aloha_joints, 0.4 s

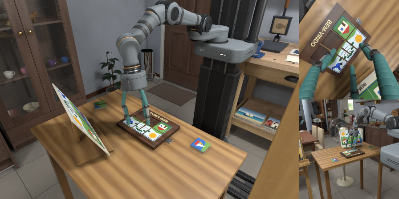R joints 10 -10 66 56 1 65 -20, 732 48 64, 8 26 -96, 13 95 27, 85. Torso joints 816. Base. Camera 1178 520 555, -62 -59 -52, -68 73 -1
[0.181, -0.176, 1.149, 0.971, 0.019, 1.131, -0.350, 0.66, 0.816, 0.000, 0.000, 0.000]

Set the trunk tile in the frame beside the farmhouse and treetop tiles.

[0.205, -0.040, 1.022, 1.172, 0.055, 0.909, 0.220, 0.66, 0.816, 0.000, 0.000, 0.000]
